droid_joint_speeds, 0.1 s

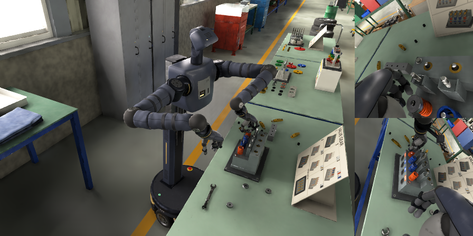R joints 65 85 -54 104 122 -82 -58, 419 -369 1088, 1 0 -100, 21 98 0, 36, tips 14 21 125, 24 72 125, 6 72 125, -10 40 66, -21 39 60. L joints 101 8 -110 111 81 -104 160, 428 45 981, 0 0 -100, -53 -85 0, 20, tips 17 -22 106, 17 -71 108, 6 -43 68, -10 -41 59, -22 -39 53. Torso joints 730. Base. Camera 883 -1178 1823, -54 66 -53, 76 65 3

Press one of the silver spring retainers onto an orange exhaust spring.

[0.00, 0.00, 0.00, 0.00, 0.00, 0.00, 0.00, 0.62, 0.000, 0.000, 0.000, 0.000, 0.000, 0.000, 0.000, 0.000, 0.000, 0.000, 0.000, 0.000, 0.000, 0.000, 0.000, 0.04, 0.02, 0.04, 0.03, 0.04, -0.03, -0.01, 0.80, 0.000, 0.000, 0.000, -0.010, -0.005, -0.004, 0.000, -0.001, 0.017, 0.000, 0.013, 0.021, 0.000, 0.000, 0.000, 0.000, 0.000, 0.000, 0.00]
